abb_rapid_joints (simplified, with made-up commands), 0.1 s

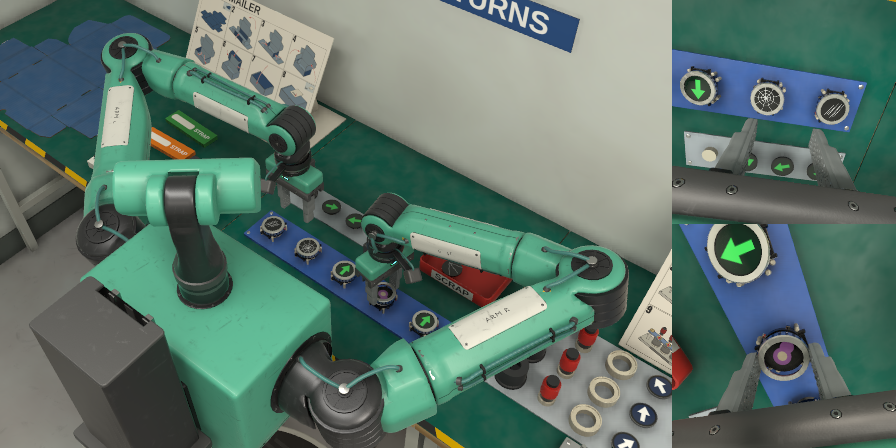R joints 101 30 -104 127 -87 78 -163, 408 -73 48, 0 0 -100, -98 20 0, 49. L joints 107 44 -96 130 103 -88 83, 415 151 133, 0 1 -100, 4 100 1, 53. Torso joints 511. Base. Camera -328 -562 1226, 52 42 -74, 62 -78 -2
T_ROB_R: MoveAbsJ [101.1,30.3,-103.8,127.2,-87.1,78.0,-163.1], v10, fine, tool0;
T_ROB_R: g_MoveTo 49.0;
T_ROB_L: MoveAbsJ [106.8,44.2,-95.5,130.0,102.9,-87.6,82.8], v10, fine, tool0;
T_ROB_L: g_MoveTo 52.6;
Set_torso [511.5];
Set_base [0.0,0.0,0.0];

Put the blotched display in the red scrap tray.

T_ROB_R: MoveAbsJ [102.5,33.2,-102.7,128.6,-85.7,78.8,-161.5], v150, fine, tool0;
T_ROB_R: g_MoveTo 39.2;
T_ROB_L: MoveAbsJ [106.1,36.7,-94.7,127.5,103.1,-86.7,87.7], v300, fine, tool0;
Set_base [0.0,0.1,0.0];
